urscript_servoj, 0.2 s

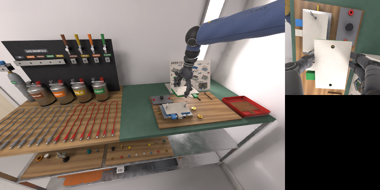R joints 125 18 -120 95 -68 31 133, 798 -37 150, 1 1 -100, 85 53 1, 98, tips 0 -62 177, 15 58 178, -15 58 178. Torso joints 589. Base. Camera 139 27 540, 76 28 -59, 35 -94 0
servoj([2.1792, 0.3110, -2.0957, 1.6603, -1.1946, 0.5355, 2.3143])
rq_move(91)
set_thumb([0.000, -0.062, 0.177])
set_index([0.015, 0.058, 0.178])
set_middle([-0.015, 0.058, 0.178])
set_torso([0.589])
set_base([0.000, 0.000, 0.0000])

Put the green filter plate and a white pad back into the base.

servoj([2.1883, 0.3295, -2.0410, 1.7793, -1.2018, 0.5148, 2.4560])
rq_move(116)
set_thumb([0.000, -0.040, 0.176])
set_index([0.015, 0.040, 0.177])
set_middle([-0.015, 0.039, 0.177])
set_base([0.000, 0.000, 0.0002])
